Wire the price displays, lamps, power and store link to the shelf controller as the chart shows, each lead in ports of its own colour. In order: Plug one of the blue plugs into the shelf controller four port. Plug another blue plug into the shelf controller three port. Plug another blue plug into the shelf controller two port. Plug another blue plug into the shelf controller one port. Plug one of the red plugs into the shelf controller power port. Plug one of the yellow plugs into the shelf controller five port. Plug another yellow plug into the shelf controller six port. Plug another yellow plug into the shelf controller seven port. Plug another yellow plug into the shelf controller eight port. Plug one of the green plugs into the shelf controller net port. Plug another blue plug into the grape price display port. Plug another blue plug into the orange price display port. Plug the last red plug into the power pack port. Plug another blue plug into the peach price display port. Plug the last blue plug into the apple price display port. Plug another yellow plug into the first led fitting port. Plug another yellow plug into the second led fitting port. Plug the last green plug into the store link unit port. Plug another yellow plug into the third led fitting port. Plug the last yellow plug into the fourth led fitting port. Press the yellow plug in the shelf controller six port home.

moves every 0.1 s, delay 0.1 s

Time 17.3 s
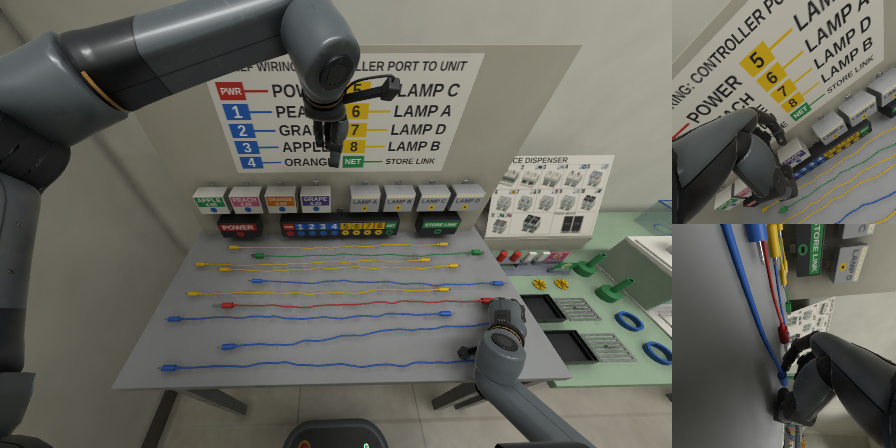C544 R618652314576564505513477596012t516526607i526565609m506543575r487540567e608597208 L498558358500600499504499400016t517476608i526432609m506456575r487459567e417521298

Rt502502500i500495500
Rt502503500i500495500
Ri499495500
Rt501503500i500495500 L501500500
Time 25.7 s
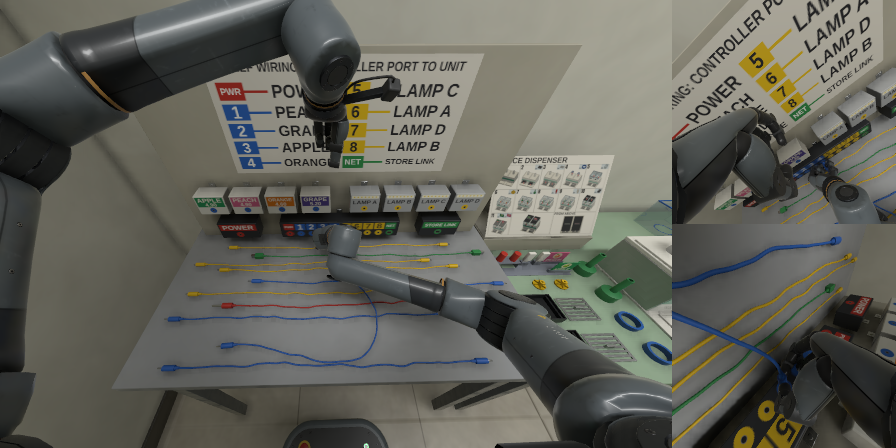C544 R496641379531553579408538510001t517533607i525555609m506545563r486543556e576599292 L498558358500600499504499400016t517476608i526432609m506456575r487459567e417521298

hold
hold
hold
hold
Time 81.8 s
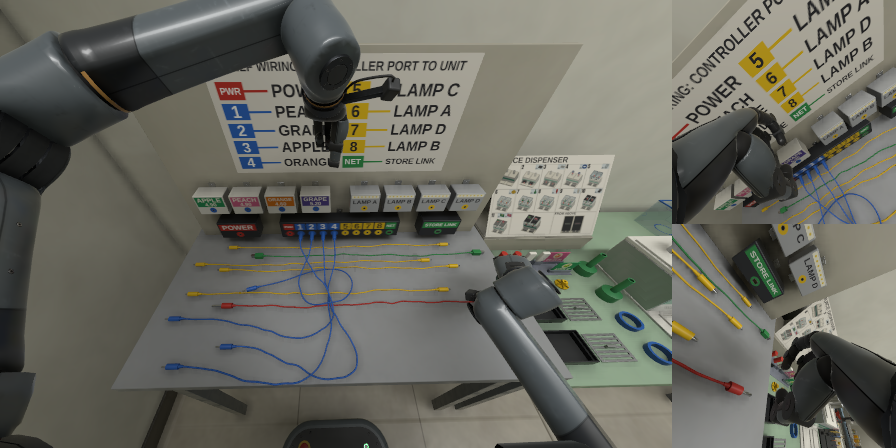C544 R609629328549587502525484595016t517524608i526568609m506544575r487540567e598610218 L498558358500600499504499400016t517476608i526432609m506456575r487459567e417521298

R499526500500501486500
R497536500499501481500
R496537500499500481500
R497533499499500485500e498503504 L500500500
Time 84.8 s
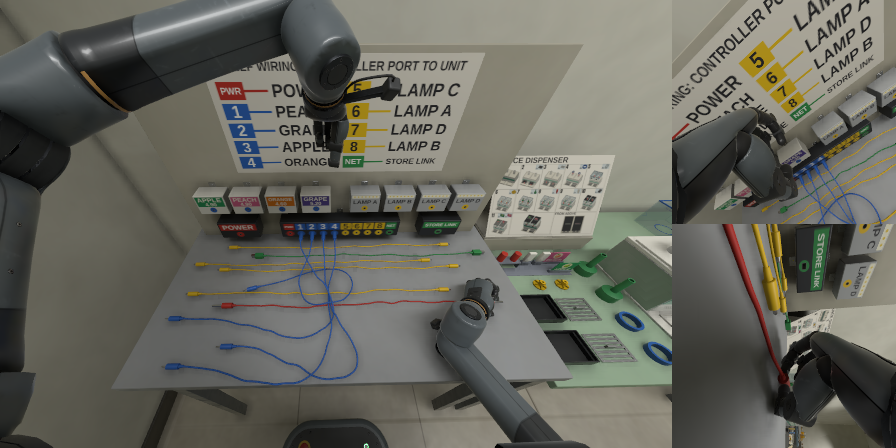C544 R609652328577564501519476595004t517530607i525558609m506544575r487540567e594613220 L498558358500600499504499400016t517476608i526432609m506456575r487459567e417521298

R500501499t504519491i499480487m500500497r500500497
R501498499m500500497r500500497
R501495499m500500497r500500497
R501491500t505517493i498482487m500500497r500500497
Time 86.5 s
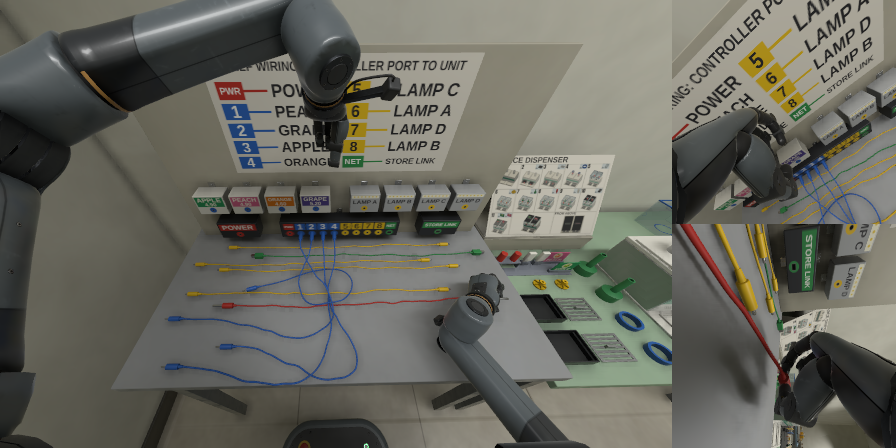C544 R608645327577564501518477596003t516531607i525557609m506545563r487542556e595612219 L498558358500600499504499400016t517476608i526432609m506456575r487459567e417521298

R472459506496489496500e509496509
R460460509495484495500e508498514
R454461511494482494500e507499519
R453461512493481494500t503510497i499488492r500501500e506500525
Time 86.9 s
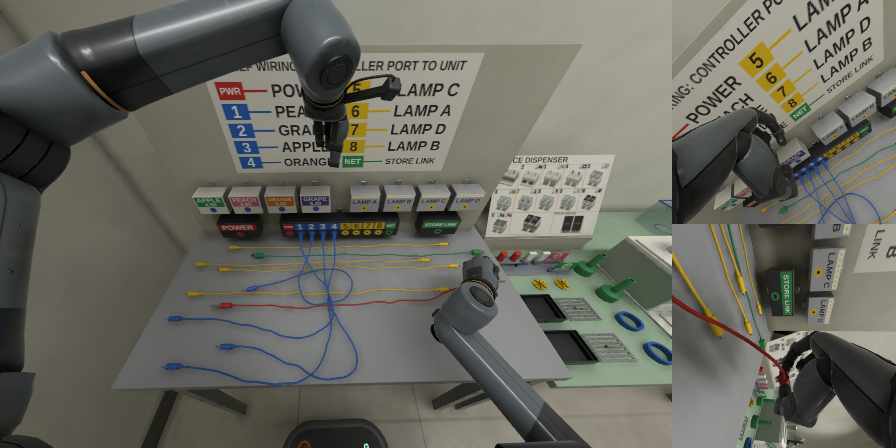C544 R599630330579561509505480598003t516531607i525557609m506545563r487542556e598611222 L498558358500600499504499400016t517476608i526432609m506456575r487459567e417521298

R453462511493481494500t503512496i499486491e504501530
R453464511494481494500t504515494i499484489e501503535
R452468511494481494500t504517493i499483487e497504538
R452473510494482495500t504518492i498481486e493503541
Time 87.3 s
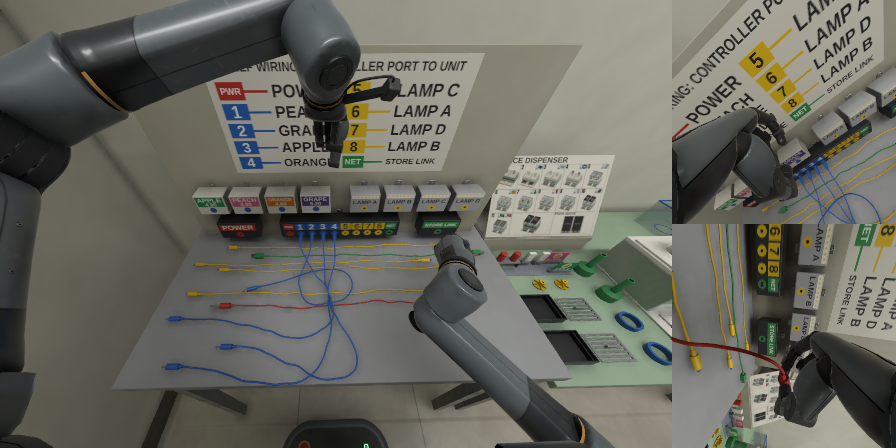C544 R578613335579555526475491596003t516531607i525557609m506545563r486543556e600611236 L498558358500600499504499400016t517476608i526432609m506456575r487459567e417521298

R451479510494483495500t505519491i499480485
R450485510494483495500
R449492510495483495500
R448499510495484496500
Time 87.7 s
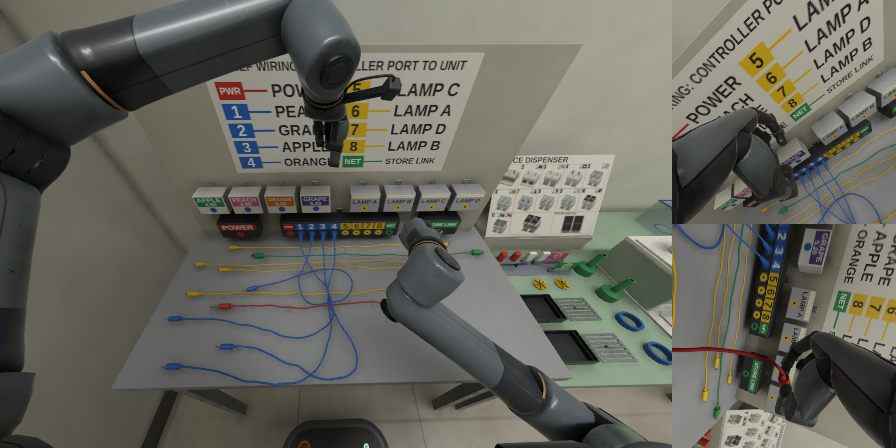C544 R556601340575551543449503586002t515532607i525557610m506545563r486543556e594613254 L498558358500600499504499400016t517476608i526432609m506456575r487459567e417521298

R447506509495484496500
R447512509495485496500
R446519508495485496500
R445524508495485497500
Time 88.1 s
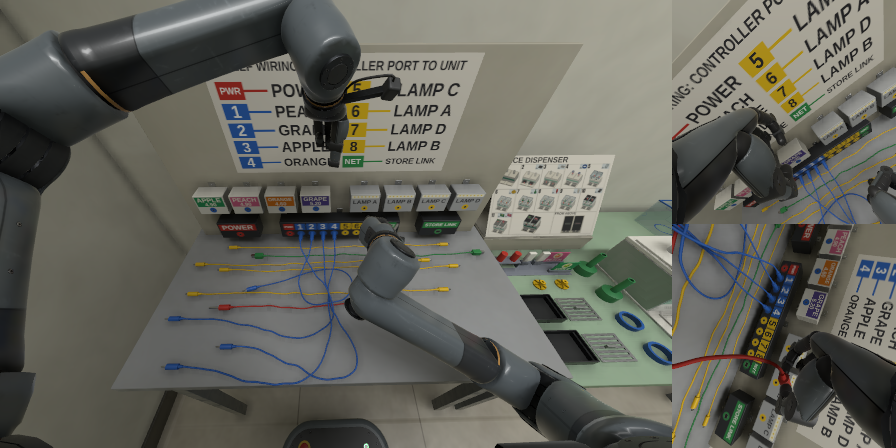C544 R529603345565549557429515568002t515532607i525557610m506545563r486543556e585613267 L498558358500600499504499400016t517476608i526432609m506456575r487459567e417521298

R445526508495486497500
R444526508496486497500
R444527509496486496500
R445527509495486496500
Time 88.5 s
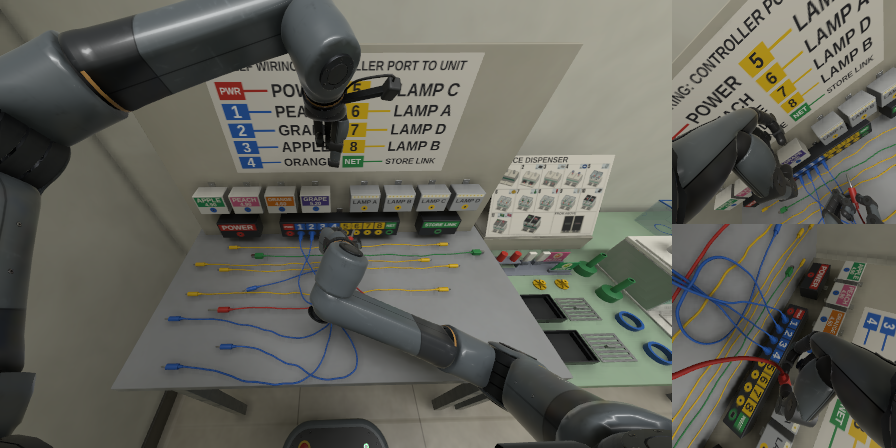C544 R504613348555550567417524550002t515532607i525557610m506545563r486543556e573614275 L498558358500600499504499400016t517476608i526432609m506456575r487459567e417521298

R445527508495486497500
R445527508495486497500
R447527509495486497500e476484523
R452526511496487498500e479481525
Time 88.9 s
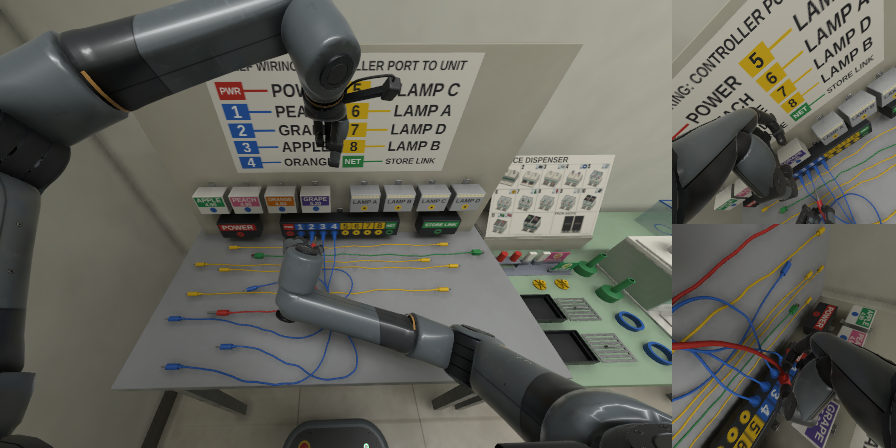C544 R479625352544551574411534530002t515532607i525557610m506545563r486543556e559611282 L498558358500600499504499400016t517476608i526432609m506456575r487459567e417521298

R463523516497490499500e479486516
R473521519497493499500
R484518522498495500500t506519492i499480484
R493515524
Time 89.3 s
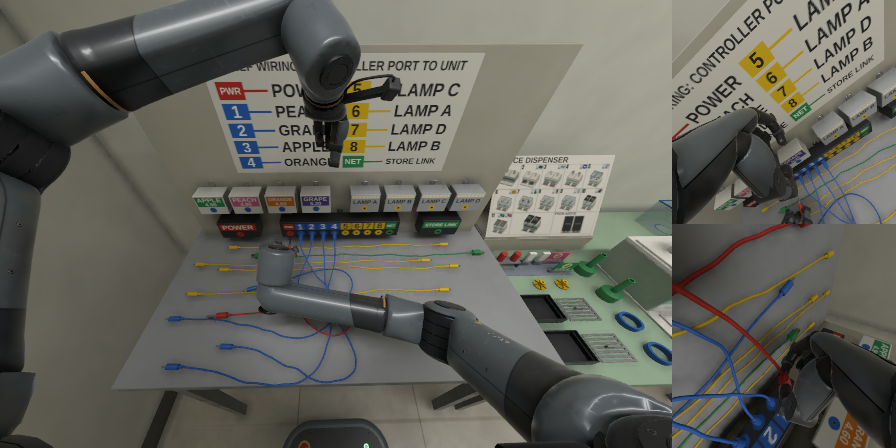C544 R461636358536553577409539515002t515532607i525557610m506545563r486543556e548604290 L498558358500600499504499400016t517476608i526432609m506456575r487459567e417521298

R499511521
R501508514
R501504507t506517493i499481485
Rt505512496i499484488m500500499r500500499
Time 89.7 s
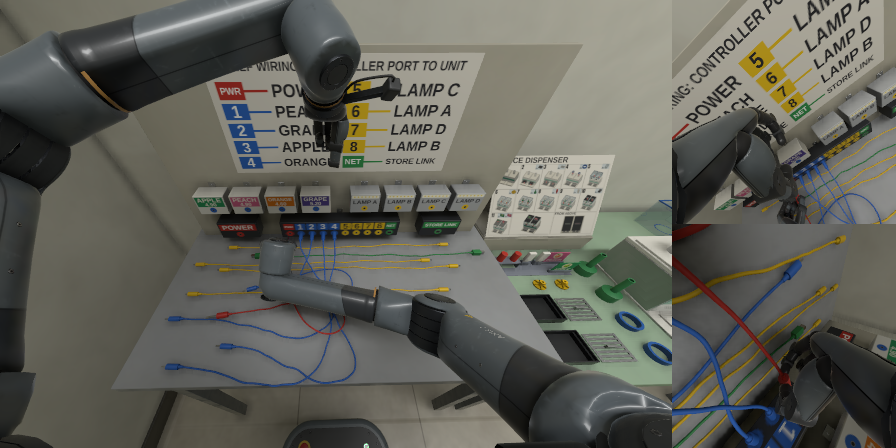C544 R459641366534553578409539513002t515532607i525557610m506545563r486543556e544602292 L498558358500600499504499400016t517476608i526432609m506456575r487459567e417521298

Rt505508498i499488491
Rt504507498i499489492
hold
Rm500500501r500500501
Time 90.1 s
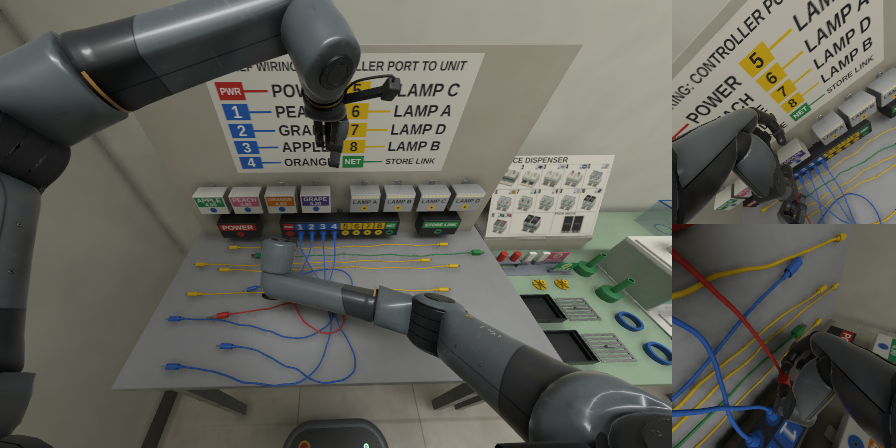C544 R459641367533553578409539513003t517531607i525557609m506545562r486543556e544602292 L498558358500600499504499400016t517476608i526432609m506456575r487459567e417521298

hold
hold
hold
R500500504496500500500
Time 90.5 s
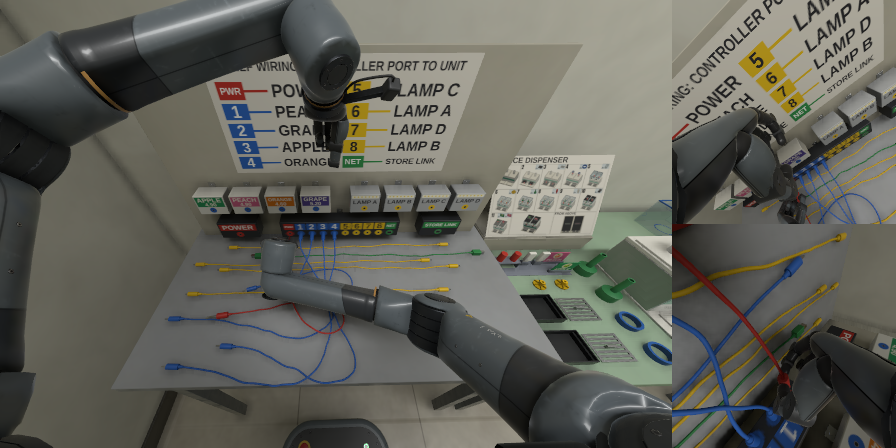C544 R459641367533553578409539513003t517531607i525557609m506545563r486543556e544602292 L498558358500600499504499400016t517476608i526432609m506456575r487459567e417521298

R500499508493499500500
R499499507t502509497i499488491
R499499505i499489492
R500499505
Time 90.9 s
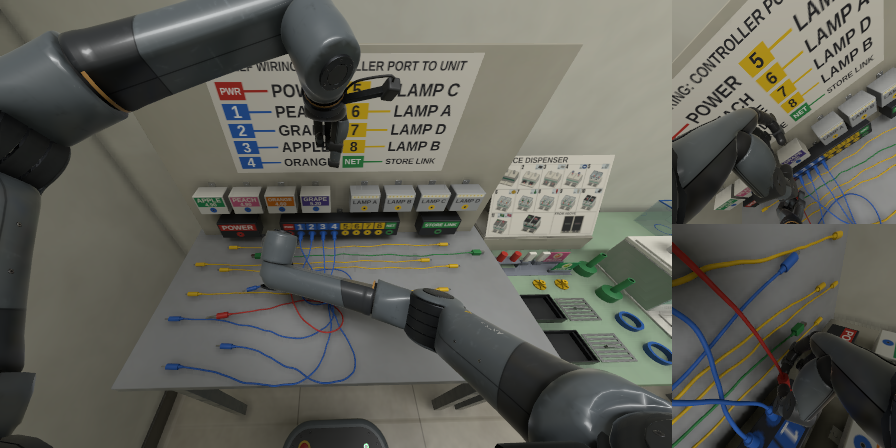C544 R459641369533558575409539510003t517531607i525557609m506545563r486543556e543600293 L498558358500600499504499400016t517476608i526432609m506456575r487459567e417521298

R500499505t501508498
R500500504
R500500504
hold
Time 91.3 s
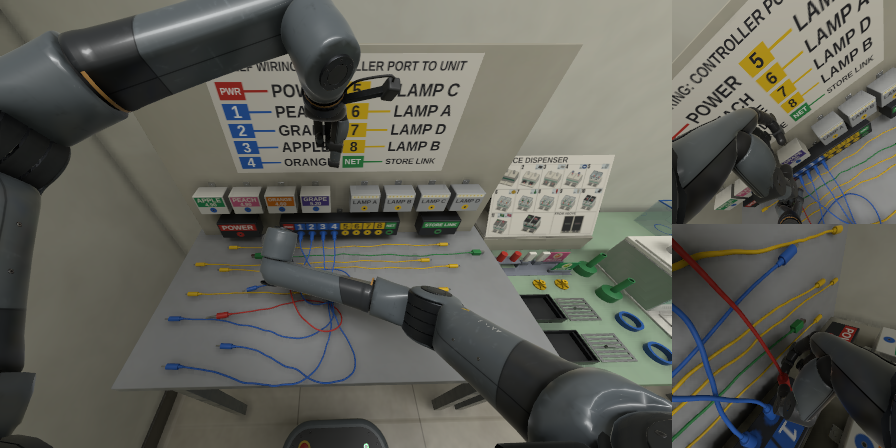C544 R459641371533558575409539510003t517531607i525557609m506545563r486543556e542599294 L498558358500600499504499400016t517476608i526432609m506456575r487459567e417521298

hold
R500500500
hold
hold
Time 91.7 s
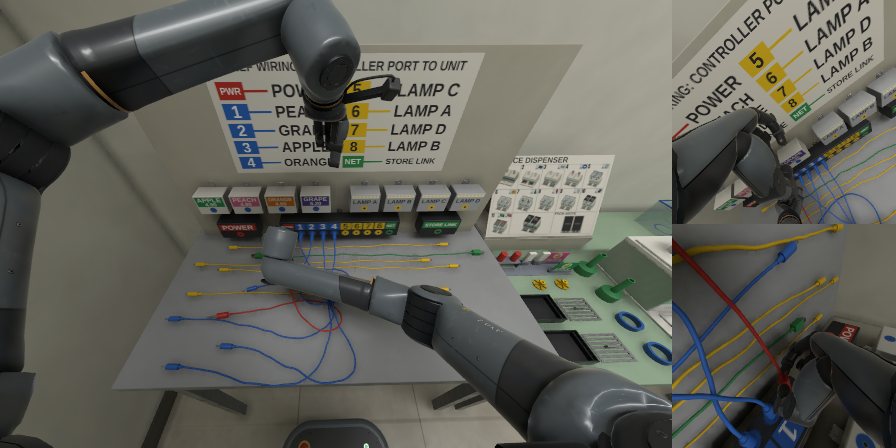C544 R459641372533558575409539510003t517531608i525557609m506545563r486543556e542599294 L498558358500600499504499400016t517476608i526432609m506456575r487459567e417521298

hold
R500501503
R499501506501499500500
R499501507
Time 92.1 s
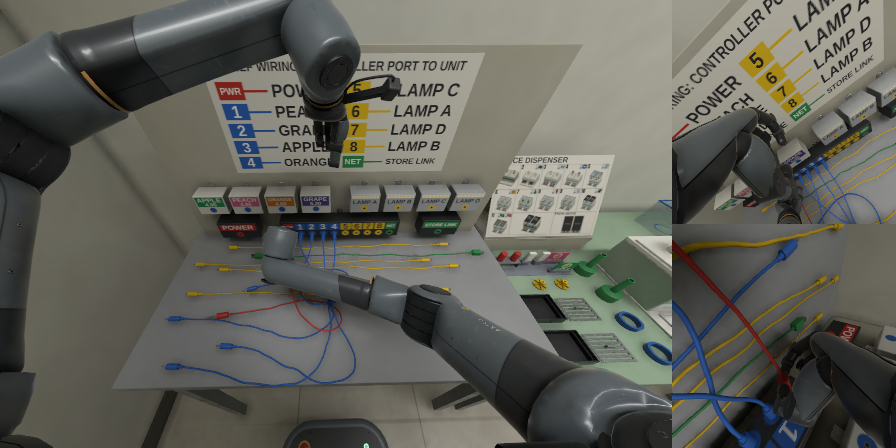C544 R459641373533558575409539510003t517531608i525557609m506545563r486543556e542599294 L498558358500600499504499400016t517476608i526432609m506456575r487459567e417521298

R500500508501499501500t502510497i499489492
R501500510t502512496i499487491
R502501511t503515494i499486491
R502501510t503517493i499485490
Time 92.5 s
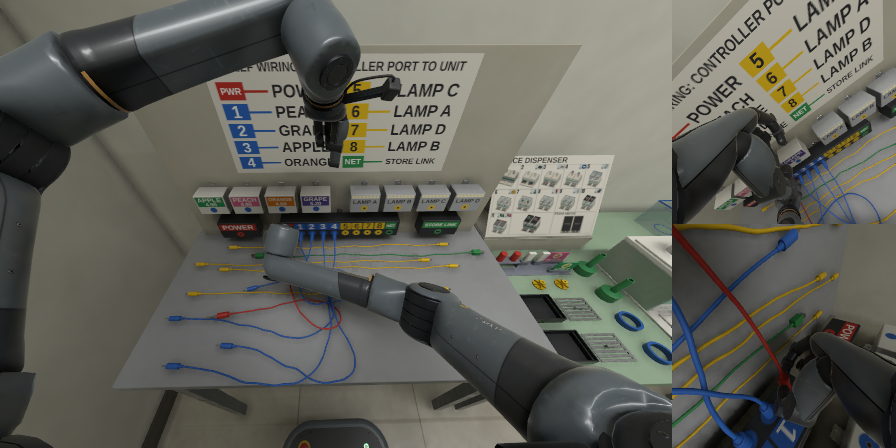C544 R458641376531557576408538509004t517530608i525556608m506545563r486543556e541598295 L498558358500600499504499400016t517476608i526432609m506456575r487459567e417521298

R502500509t504519491i499483488
R502500510t504521490i499481486
R502499511
R502500511
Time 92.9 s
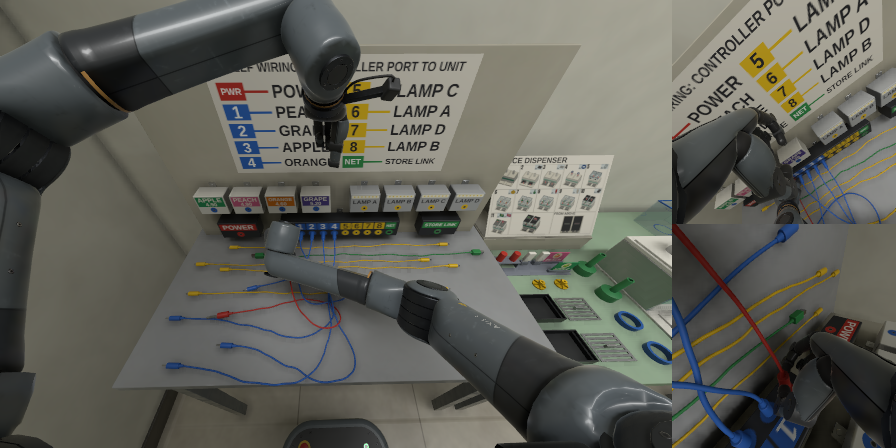C544 R458641379531557576408538509004t516530608i525556608m506545563r486543556e540597296 L498558358500600499504499400016t517476608i526432609m506456575r487459567e417521299

hold
hold
hold
hold
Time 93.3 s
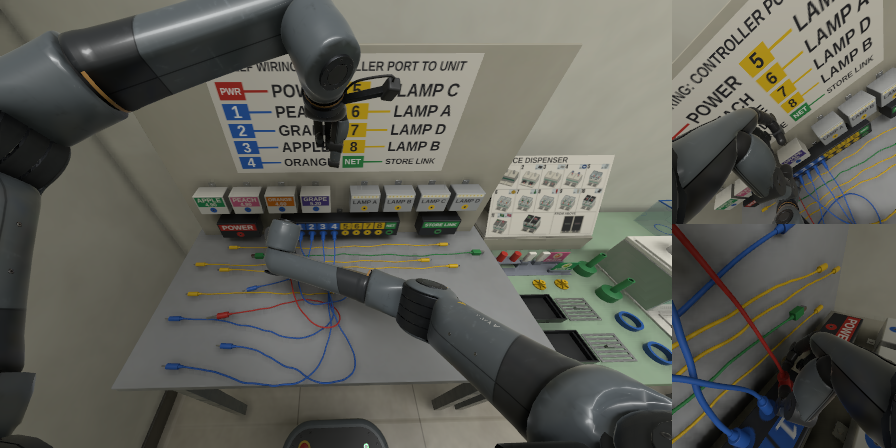C544 R459641379531557576408538509003t516531607i525556608m506545563r486543556e539596296 L498558358500600499504499400016t517476608i526432609m506456575r487459567e417521298

hold
R501500501
R500500498
R500500497
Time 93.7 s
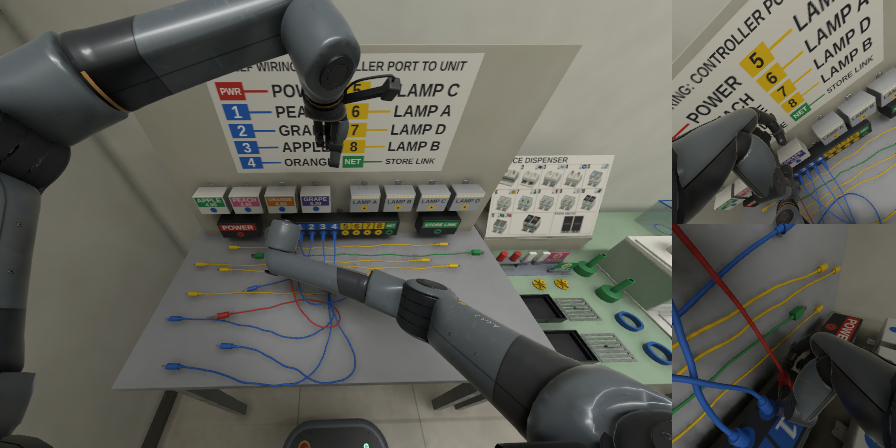C544 R459641379531557576408538509003t515531607i525556608m506545563r486543556e539596296 L498558358500600499504499400016t517476608i526432609m506456575r487459567e417521298

R500500496t505516493i499484489
R500500496
R499500496t506518492i499482487
Rt506520490i498481485
hold
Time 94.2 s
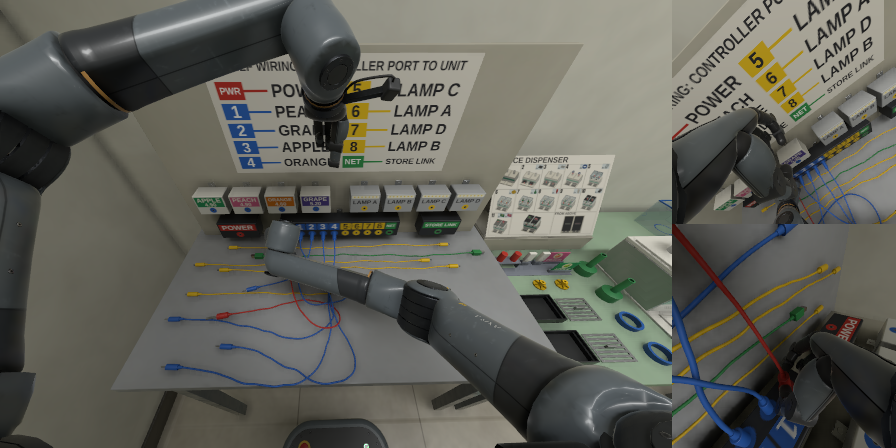C544 R459641378531557576408539509002t514532608i525556609m506545563r486543556e540597295 L498558358500600499504499400016t517476608i526432609m506456575r487459567e417521298

R499500497
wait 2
R498500502
R499500505
R500499506
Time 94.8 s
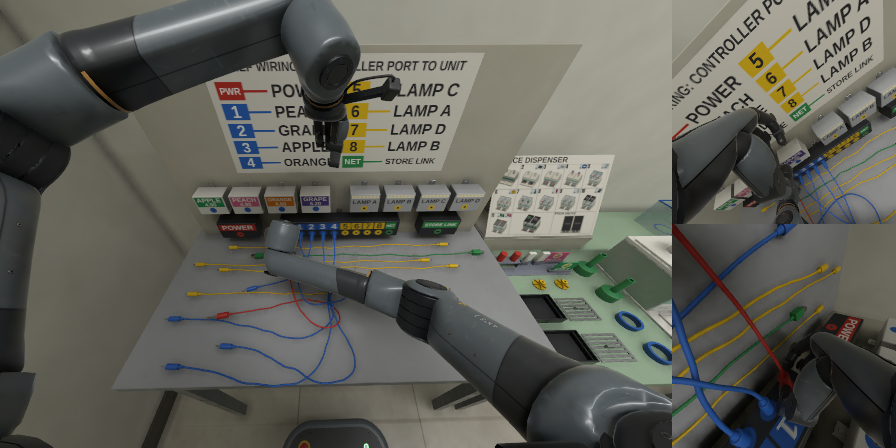C544 R458642379532557576408538509002t514531607i525556609m506545563r486543556e539597296 L498558358500600499504499400016t517476608i526432609m506456575r487459567e417521298

hold
R499500505
hold
hold
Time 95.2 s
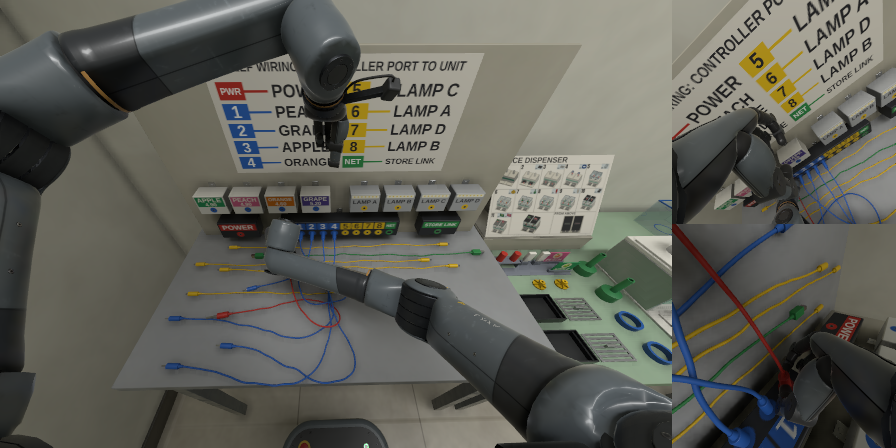C544 R459642380531557576408538509002t515531607i525556609m506545563r486543556e539596296 L498558358500600499504499400016t517476608i526432609m506456575r487459567e417521298

hold
R499500502t505515493i499485490
R500500500t502505498i500494497
Rt500499500i500501500
R499500500t500499500
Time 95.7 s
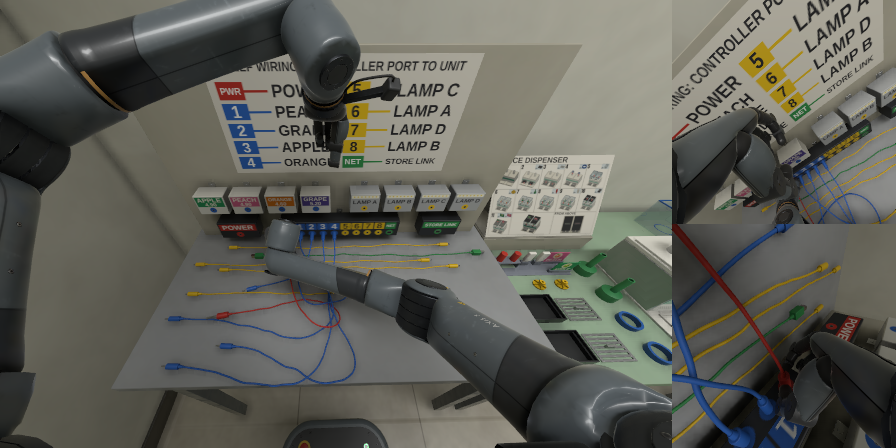C544 R459641380531557576408538509003t515531607i525556609m506545563r486543556e539596296 L498558358500600499504499400016t517476608i526432609m506456575r487459567e417521298

R498498498t500499500i500502500
R497495495t500498500i500502500
R494490490t501494501i501507500m500500502r500499502
R492484485t501492501i501510500m500499506r500499505
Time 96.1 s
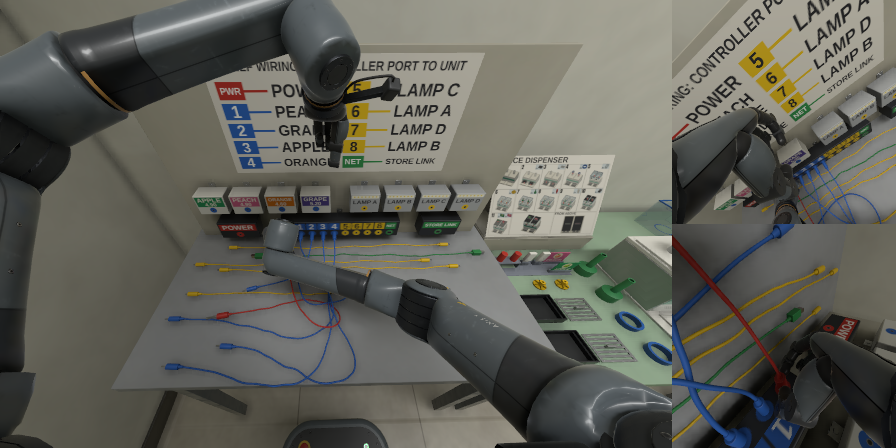C544 R458640378531557576408538509006t515529608i525558609m506545563r486543556e539596295 L498558358500600499504499400016t517476608i526432609m506456575r487459567e417521298

R492477477t502496500m500500506r500499505
R495473471t502500499m500500506r500499505
R508474470500504501500m500500505r500499505
R523478473499507503500m500499505r500499504e527505500
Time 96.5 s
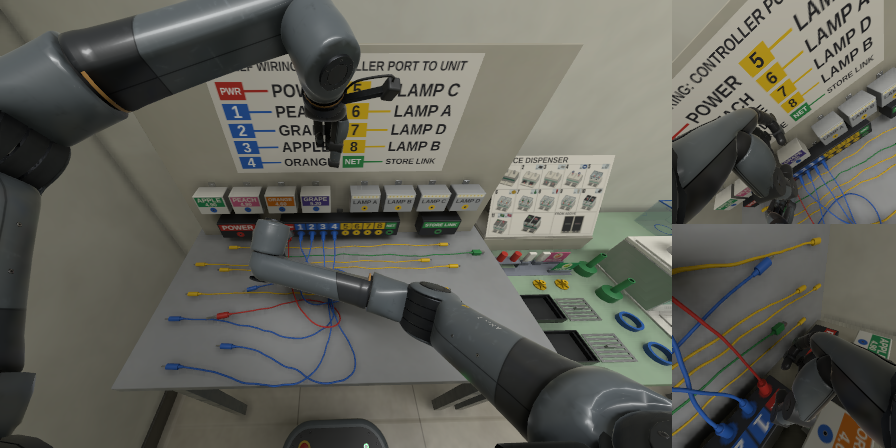C544 R455630367531557576408538509016t517523608i526568609m506544571r487541563e541598295 L498558358500600499504499400016t517476608i526432609m506456575r487459567e417521298

R541486481497511505500e539504501
R554494488496515507500e540514489
R560497492496516508500r500500501e538520479
R561497493496516508500
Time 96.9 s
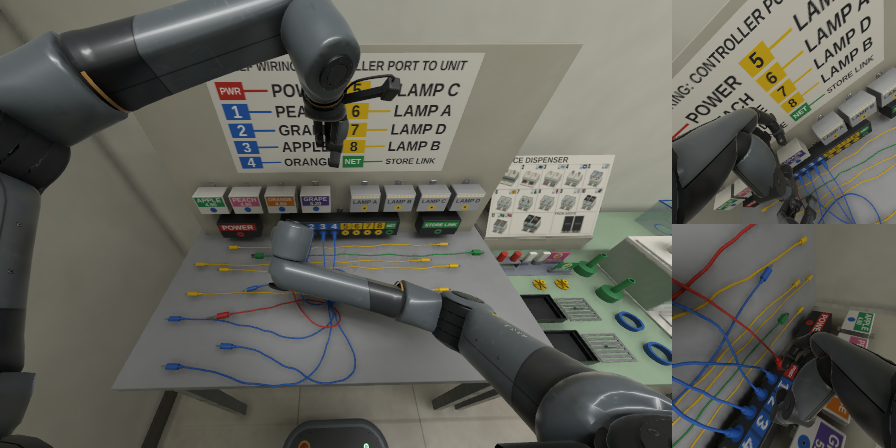C544 R474624359538564567408530524015t517524607i526568609m506544575r487541566e556602293 L498558358500600499504499400016t517476608i526432609m506456575r487459567e417521298

R560497493496517508500
R560497493496517508500
R561498493497516507500
R562498493497516507500
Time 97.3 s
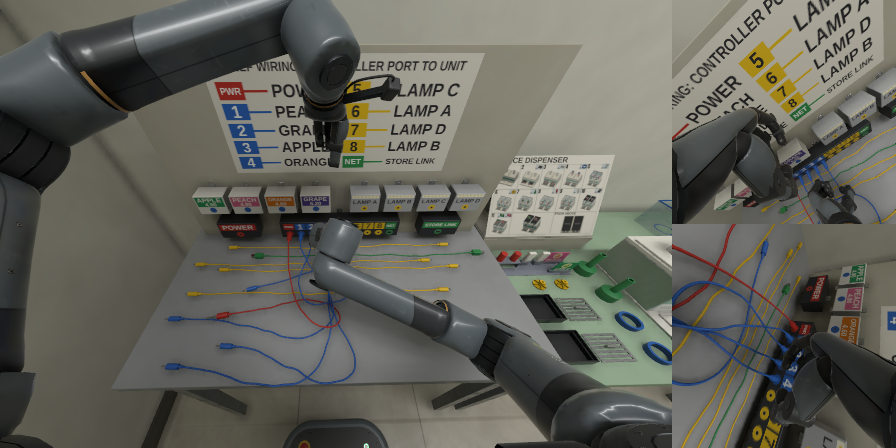C544 R498623356543572555412521542015t517524607i526568609m506544575r487541567e573609282 L498558358500600499504499400016t517476608i526432609m506456575r487459567e417521298

R561497492498516507500
R561497492499515506500
R561498492500515506500
R561498492501515505500
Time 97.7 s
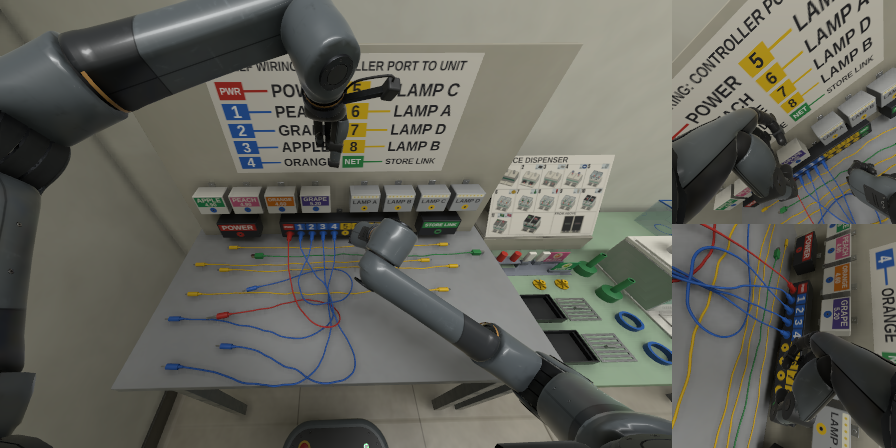C544 R528622353546579541423512563015t517524607i526568609m506544575r487541567e588611269 L498558358500600499504499400016t517476608i526432609m506456575r487459567e417521298

R561498492502514505500
R560497492503514504500
R559497492504513503500
R560498492504513503500
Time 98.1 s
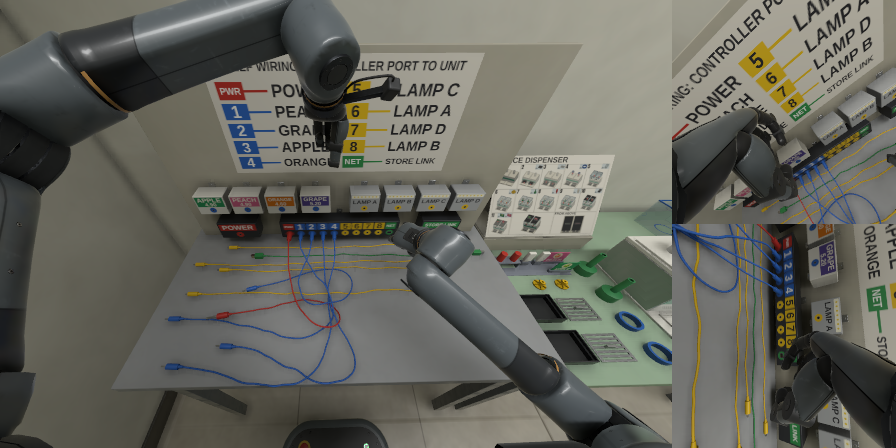C544 R555621349547581534437504578015t517524607i526568609m506544575r487541567e599610252 L498558358500600499504499400016t517476608i526432609m506456575r487459567e417521298

R560498491505513503500
R560497491506513503500
R559497491506513502500
R559498492505513502500
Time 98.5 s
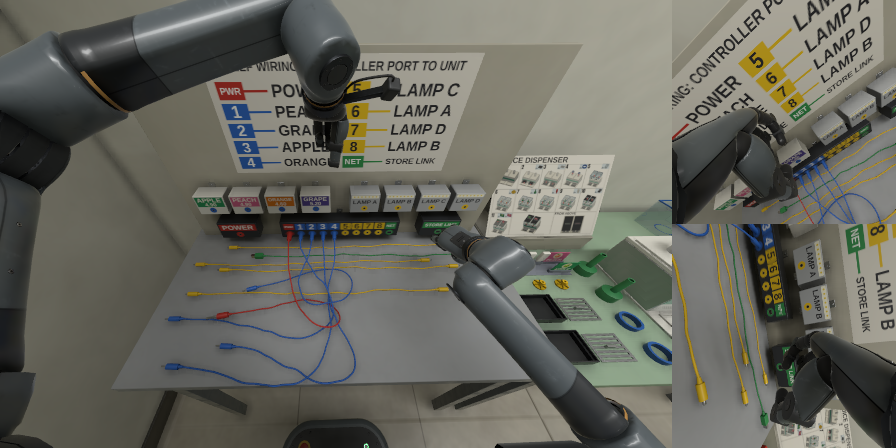C544 R582620346549581531454494588015t517524607i526568609m506544575r487541567e605606234 L498558358500600499504499400016t517476608i526432609m506456575r487459567e417521298

R558498492505512502500
R555498492505511502500
R543498494504509501500
R528499496503506501500
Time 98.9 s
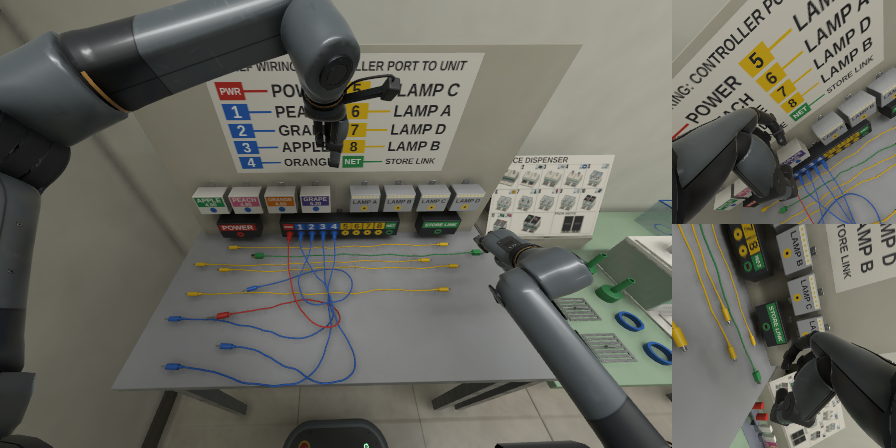C544 R605619343551581529468486594015t517524607i526568609m506544575r487541567e606604222 L498558358500600499504499400016t517476608i526432609m506456575r487459567e417521298

R513499498502504500500
hold
R500500500
hold
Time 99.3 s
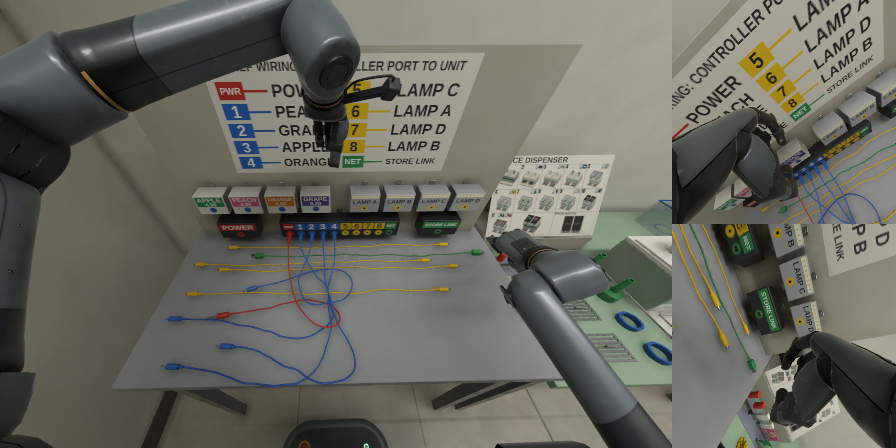C544 R612619342552581528474483595015t517524607i526568609m506544575r487541567e605605220 L498558358500600499504499400016t517476608i526432609m506456575r487459567e417521298

hold
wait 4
L501500500
L504502498499500498500
L508505495497500494500
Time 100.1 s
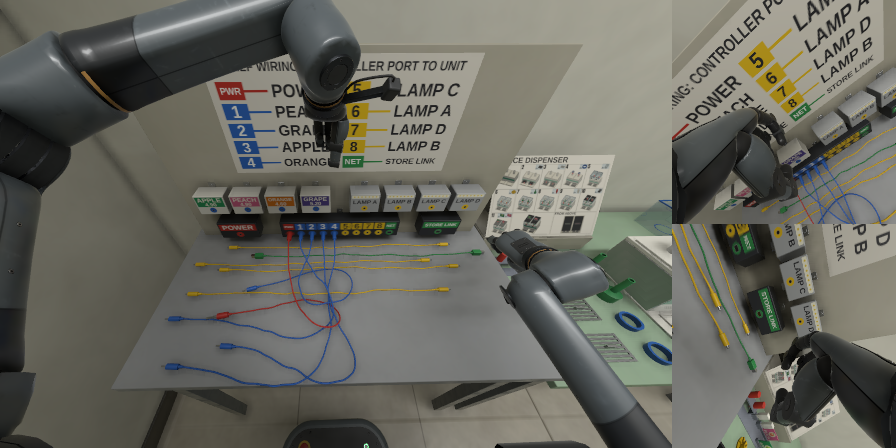C544 R612619342552581528474483595015t517524607i526568609m506544575r487541567e605605220 L498558358500600499504499400016t517476608i526432609m506456575r487459567e417521298

L514509492494500490500
L520511488492499485500
L526511484489499481500
L530510481486498478500
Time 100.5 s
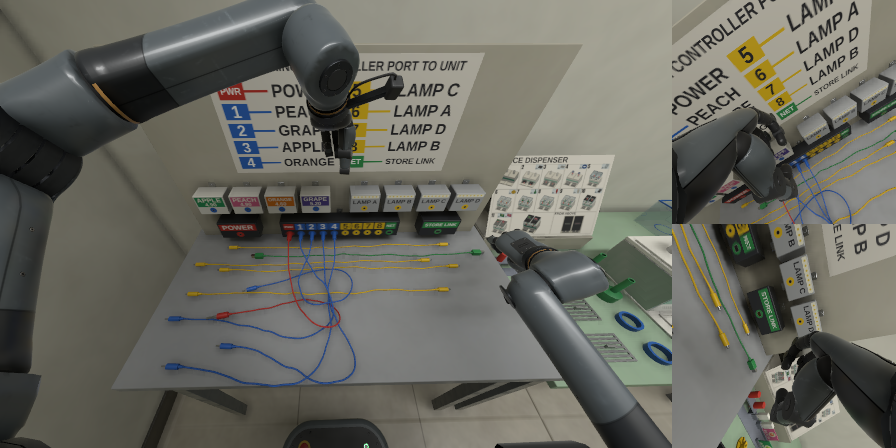C544 R612619342552581528474483595015t517524607i526568609m506544575r487541567e605605220 L505561354515598491504491401016t517476608i526432609m506456575r487459567e416525299

L534507478482496474500
L535501476478494470500
L534494475475492466500
L532486477471490464500
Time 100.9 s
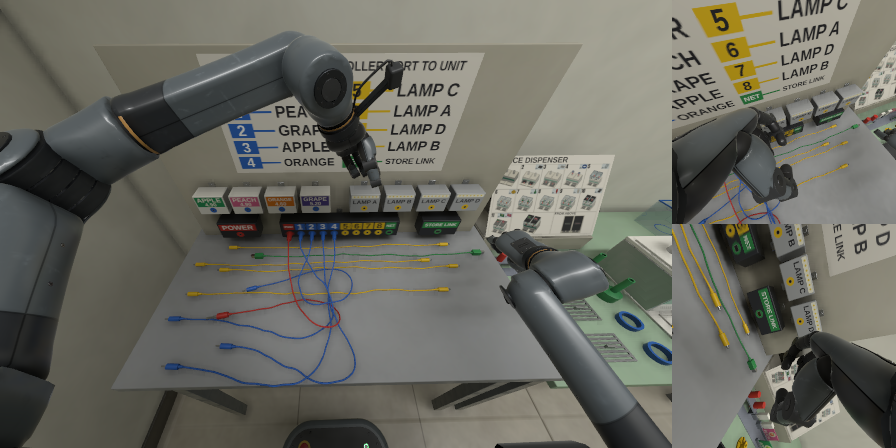C544 R612619342552581528474483595015t517524607i526568609m506544575r487541567e605605220 L519564345547584473502468405016t517476608i526432609m506456575r487459567e415537302

L530476480468488461500
L526467486466486459500
L517459494463485456500
L505454503462485454500
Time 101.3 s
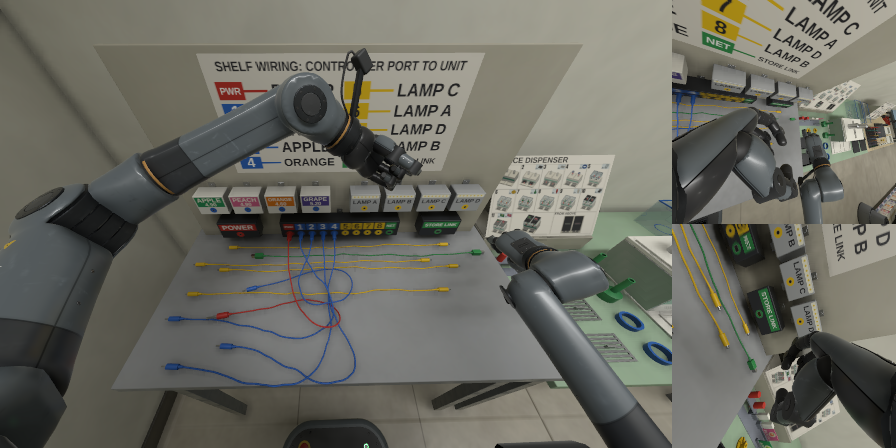C544 R612619342552581528474483595015t517524607i526568609m506544575r487541567e605605220 L536551335590519460484429431016t517476608i526432609m506456575r487459567e413555301

L490452514460484454500
L472455525457483453500e496549480
L454463535454483452500
L437476544452484450500
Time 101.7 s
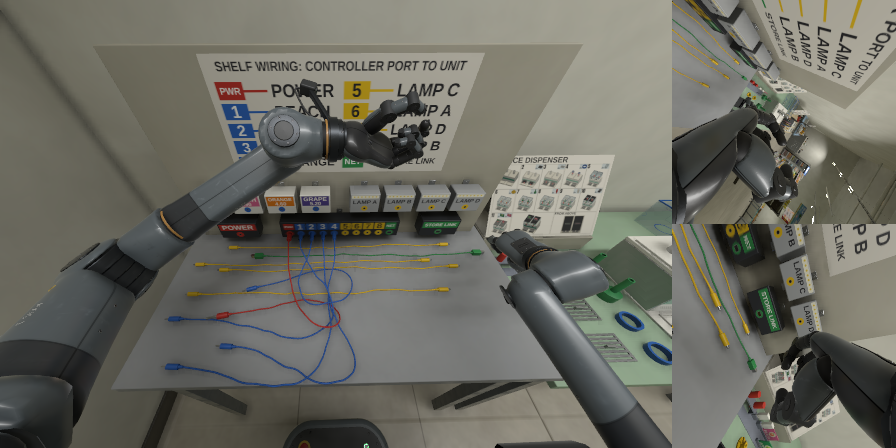C544 R612619342552581528474483595015t517524607i526568609m506544575r487541567e605605220 L531528343580441496443424469016t517476608i526432609m506456575r487459567e412577295

L423492548453484449500
L412512549453484449500
L404531545454483449500
L401549536457482449500e506540457
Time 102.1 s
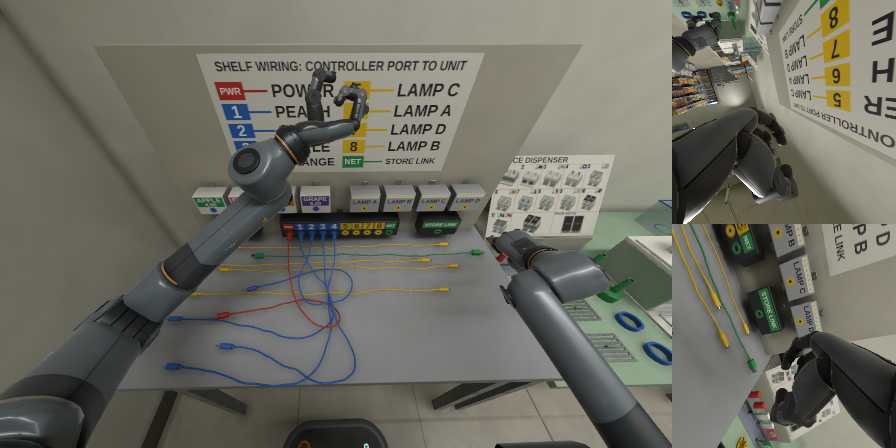C544 R612619342552581528474483595015t517524607i526568609m506544575r487541567e605605220 L496523365515424563405472489016t517476608i526432609m506456575r487459567e411597281

L402564524460481449500e508536455
L406575511463480451500e509532453
L412582497466478453500e510527454
L421585484469477456500e510522455
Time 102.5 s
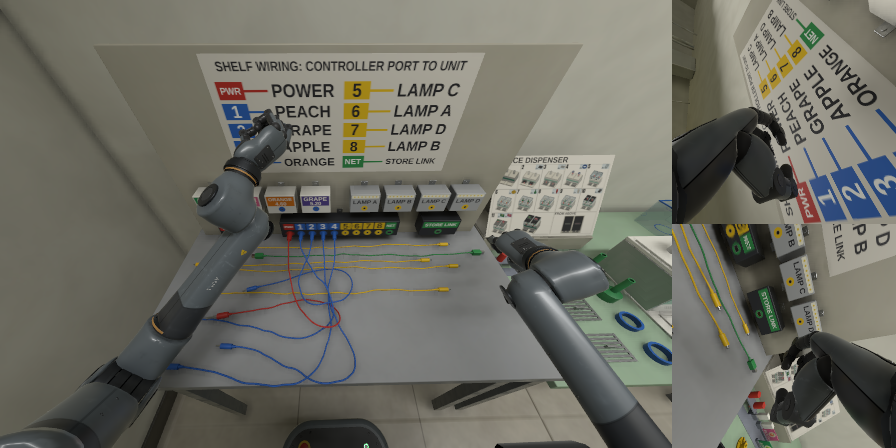C544 R612619342552581528474483595015t517524607i526568609m506544575r487541567e605605220 L456548376460477589410527466016t517476608i526432609m506456575r487459567e413612261

L431583473472476460500e510517457
L440579465475475464500e510513461
L447572461478474470500e510510466
L453565460480474476500e510507472
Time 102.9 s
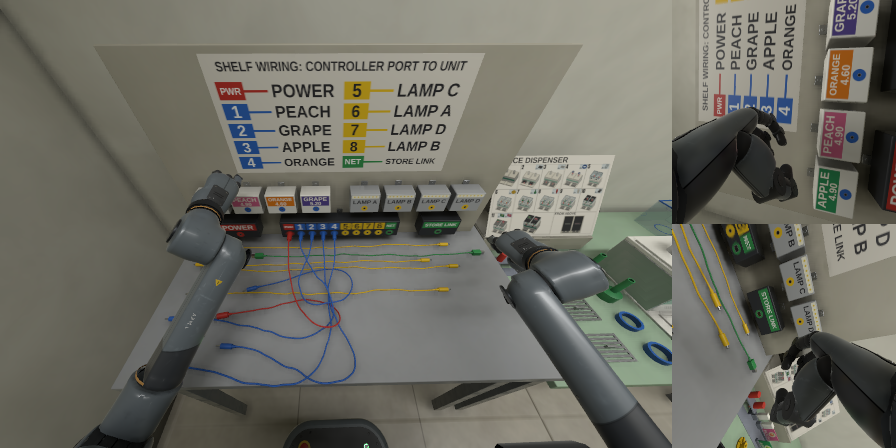C544 R612619342552581528474483595015t517524607i526568609m506544575r487541567e605605220 L422587366441547565456549425016t517476608i526432609m506456575r487459567e417620242

L458558461482474481500e509505478
L463550463485476486500e509503483
L469541466487479491500e508503487
L476532471489482494500e506502492
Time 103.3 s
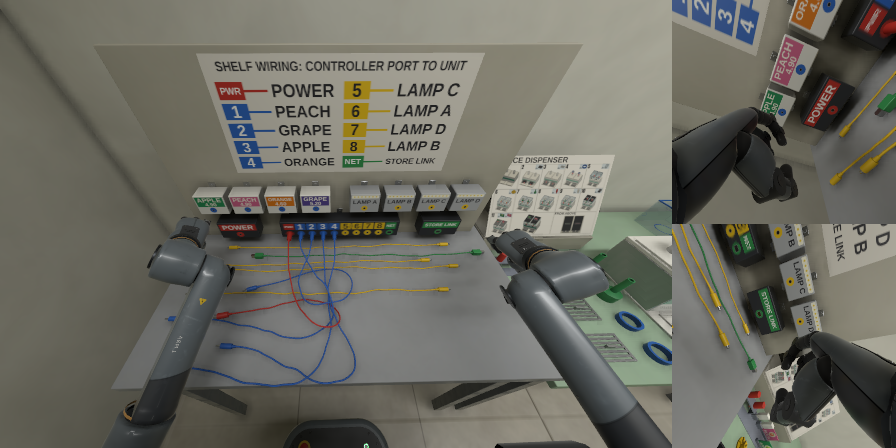C544 R612619342552581528474483595015t517524607i526568609m506544575r487541567e605605220 L401619344447582522508530405016t517476608i526432609m506456575r487459567e421622231

L482523478492486496500e505501495
L489515486495491497500e503501497
L495507493497495499500
hold
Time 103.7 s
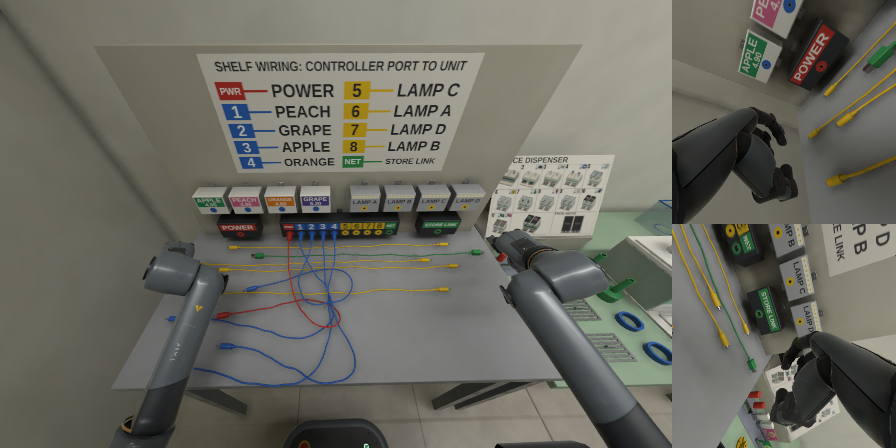C544 R612619342552581528474483595015t517524607i526568609m506544575r487541567e605605220 L393630333452587501530517406016t517476608i526432609m506456575r487459567e423622227

hold
L499505499500500503500
L499513497500499507500
L498525494499498513500
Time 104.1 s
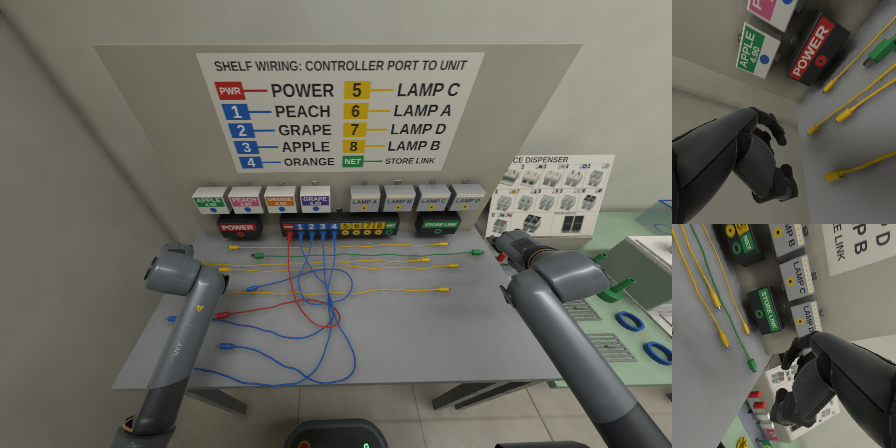C544 R612619342552581528474483595015t517524607i526568609m506544575r487541567e605605220 L392631332450586499532517407016t517476608i526432609m506456575r487459567e423622227

L498535492498498518500
L498539491498498519500
L498538491498498518500
L499528494499499511500
